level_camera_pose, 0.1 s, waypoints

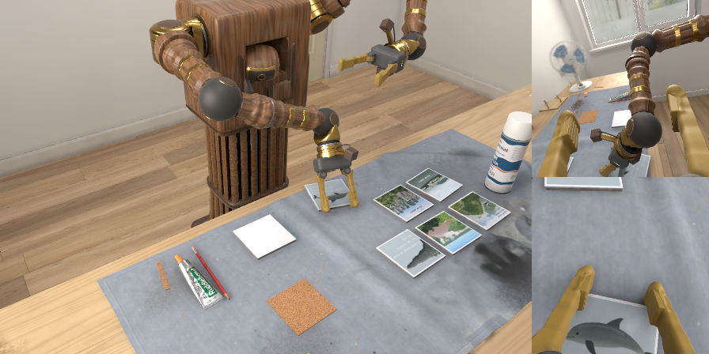R 183 709 873, 17 77 -61, -96 1 -26, 60. L 229 429 1040, -76 7 -65, -65 -2 76, 100. Camera 731, 0 58 81, 100 0 0
R546677468517577439404501474060 L557607510424507435435498576100

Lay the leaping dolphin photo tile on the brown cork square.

R539677475510578439401500483060
